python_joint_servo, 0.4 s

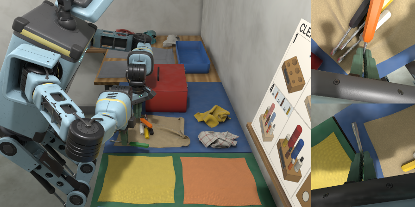R joints 99 55 -87 137 -108 89 95, 347 -208 42, 1 0 -100, 23 97 0, 5. L joints 109 10 -93 106 -99 88 43, 389 -25 55, -2 0 -100, -80 -60 1, 5. Torso joints 384. Base. Camera 473 -1208 769, 0 87 -48, 100 0 0
right.servo_j([1.732, 0.956, -1.525, 2.386, -1.883, 1.557, 1.659])
right.gripper.move(0.005)
left.servo_j([1.908, 0.182, -1.624, 1.853, -1.729, 1.537, 0.752])
left.gripper.move(0.005)
torso.move(0.384)
base.move(0.000, 0.000, 0.000)

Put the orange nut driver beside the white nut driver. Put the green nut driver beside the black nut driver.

right.servo_j([1.740, 0.962, -1.521, 2.390, -1.871, 1.559, 1.609])
right.gripper.move(0.000)
left.servo_j([1.896, 0.167, -1.601, 1.828, -1.727, 1.562, 1.040])
left.gripper.move(0.000)
